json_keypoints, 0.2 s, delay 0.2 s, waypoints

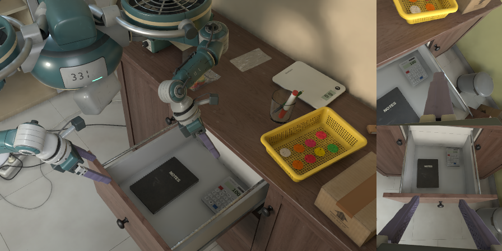R 357 -49 930, -7 53 -85, 98 17 3, 80. L 415 268 893, 42 38 -83, 90 -26 34, 0. Camera 1005 -91 1757, -61 28 -74, 42 91 0
{"right": {"points": [364.7, -112.7, 1031.3, 307.6, -58.0, 928.1, 406.0, -40.7, 931.2]}, "left": {"points": [364.5, 223.3, 992.6, 423.8, 265.7, 896.7, 405.7, 270.9, 890.0]}}

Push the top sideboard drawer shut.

{"right": {"points": [364.7, -112.6, 1030.4, 307.5, -57.9, 927.3, 405.9, -40.5, 930.3]}, "left": {"points": [406.1, 155.6, 983.4, 460.8, 165.8, 876.7, 442.4, 168.5, 869.4]}}
